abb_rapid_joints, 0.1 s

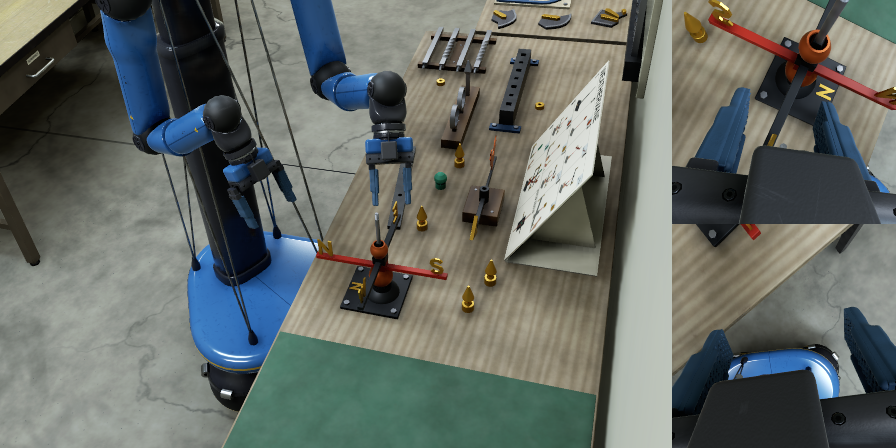R joints -7 -13 139 0 -101 7, 404 -173 165, 42 6 -91, 3 -100 -5, 94. L joints -16 14 106 18 -83 -25, 586 3 186, 47 -45 -76, -69 -72 -1, 55. Torso joints 667. Base. Camera 1495 -819 1214, -60 45 -66, 66 75 -9
T_ROB_R: MoveAbsJ [-7.4,-13.1,139.2,0.3,-101.0,6.5], vmax, fine, tool0;
T_ROB_R: g_MoveTo 94.0;
T_ROB_L: MoveAbsJ [-15.6,13.9,106.2,17.9,-83.1,-24.6], vmax, fine, tool0;
T_ROB_L: g_MoveTo 54.6;
Set_torso [667.2];
Set_base [0.0,0.0,0.0];

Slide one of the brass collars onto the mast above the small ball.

T_ROB_R: MoveAbsJ [-7.4,-13.1,139.2,0.2,-101.0,6.5], vmax, fine, tool0;
T_ROB_L: MoveAbsJ [-10.5,10.9,112.9,17.4,-88.9,-23.8], vmax, fine, tool0;
Set_base [0.1,-0.1,0.0];
